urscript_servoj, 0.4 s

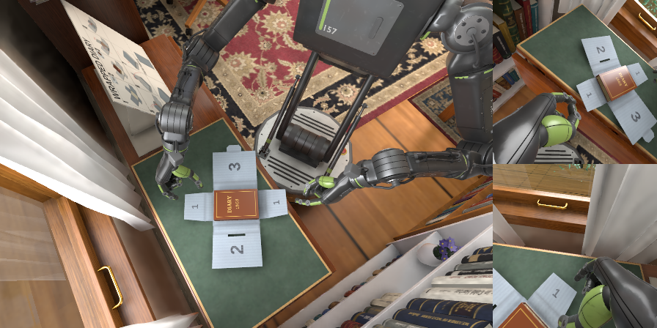R joints 39 29 -29 90 33 -84 79, 585 -182 65, 7 52 -85, 72 -62 -32, 42, tips 15 8 124, 15 86 125, 6 44 75, -10 40 66, -21 39 60. L joints 26 43 -39 121 57 -72 95, 398 92 70, -21 -81 -54, -77 -20 60, 0, tips 33 -78 94, 29 -110 121, 6 -40 64, -10 -38 59, -22 -38 55. Torso joints 366. Base. Camera 705 87 798, -34 -21 -92, -49 87 -2
servoj([0.6810, 0.5051, -0.5021, 1.5742, 0.5772, -1.4673, 1.3840]) # right
rq_move(143) # right
set_thumb([0.015, 0.008, 0.124]) # right
set_index([0.015, 0.086, 0.125]) # right
set_middle([0.006, 0.044, 0.075]) # right
set_ring([-0.010, 0.040, 0.066]) # right
set_little([-0.021, 0.039, 0.060]) # right
servoj([0.4608, 0.7506, -0.6819, 2.1155, 1.0020, -1.2559, 1.6633]) # left
rq_move(255) # left
set_thumb([0.033, -0.078, 0.094]) # left
set_index([0.029, -0.110, 0.121]) # left
set_middle([0.006, -0.040, 0.064]) # left
set_ring([-0.010, -0.038, 0.059]) # left
set_little([-0.022, -0.038, 0.055]) # left
set_torso([0.366])
set_base([0.000, 0.000, 0.0000])

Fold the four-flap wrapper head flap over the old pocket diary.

servoj([0.6509, 0.4985, -0.5094, 1.5482, 0.5556, -1.4149, 1.3812]) # right
rq_move(144) # right
set_middle([0.006, 0.043, 0.075]) # right
set_ring([-0.011, 0.040, 0.066]) # right
set_thumb([0.033, -0.079, 0.094]) # left
set_ring([-0.010, -0.037, 0.059]) # left
